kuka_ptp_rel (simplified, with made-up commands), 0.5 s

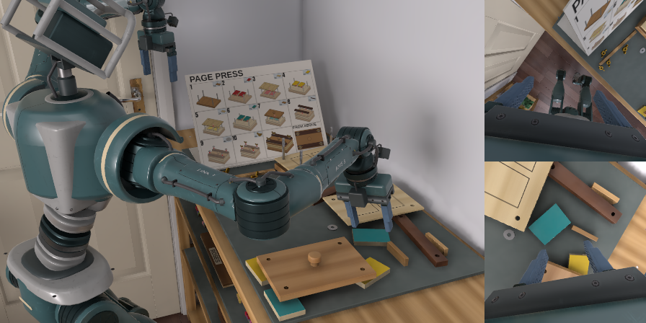R joints 70 94 -68 101 83 -80 -3, 396 -546 88, 22 -13 -97, 17 -97 17, 66. L joints 138 37 -105 99 -51 98 -120, 389 150 310, 0 0 -100, 0 -100 0, 110. Torso joints 367. Base. Camera -485 -1026 708, 64 63 -43, 69 -72 -4

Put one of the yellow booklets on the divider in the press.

R: PTP_REL {A1 -1.57, A2 -0.71, A3 0.07, A4 -12.48, A5 7.64, A6 -8.68, A7 5.27}
